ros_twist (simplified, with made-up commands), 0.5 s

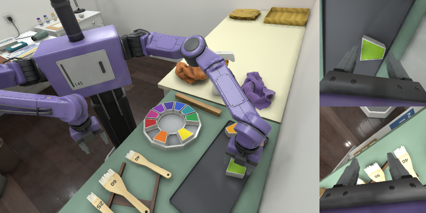R 381 -45 983, 0 0 -100, -22 97 0, 67. L 627 433 919, 0 0 -100, 77 64 0, 67. Base. Camera 852 141 1534, -71 14 -69, 30 94 -12

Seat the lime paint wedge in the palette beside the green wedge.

right_twist: {linear: {x: 0.000, y: 0.000, z: 0.000}, angular: {x: 0.00, y: 0.00, z: 0.00}}
right_gripper: {position: 0.067}
left_twist: {linear: {x: 0.000, y: 0.001, z: -0.034}, angular: {x: 0.00, y: 0.00, z: 0.00}}
left_gripper: {position: 0.067}
cmd_vel: {linear: {x: 0.000, y: 0.000}, angular: {z: 0.000}}
